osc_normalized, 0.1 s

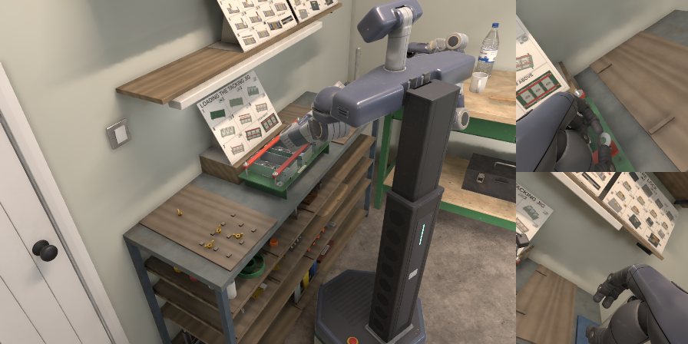R 330 -429 399, 47 12 -88, 85 23 48, 30, tips 15 24 125, 24 69 125, 6 69 125, -10 40 66, -21 40 59. L 504 -146 158, 6 -23 -97, -98 -22 0, 8, tips 17 -30 107, 18 -61 108, 7 -45 63, -10 -42 56, -22 -42 51. Base. Camera -739 981 1038, 71 -42 -57, -55 -83 -7

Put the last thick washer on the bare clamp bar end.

[0.000, -0.002, -0.001, 0.000, 0.000, 0.000, 0.37, 0.000, 0.000, 0.000, 0.000, 0.000, 0.000, 0.000, 0.000, 0.000, 0.000, 0.000, 0.000, 0.000, 0.000, 0.000, -0.012, 0.004, -0.025, 0.000, 0.000, 0.000, 1.00, 0.000, 0.000, 0.000, 0.000, 0.000, 0.000, 0.000, 0.000, 0.000, 0.000, 0.000, 0.000, 0.000, 0.000, 0.000, 0.000, 0.000, 0.000]
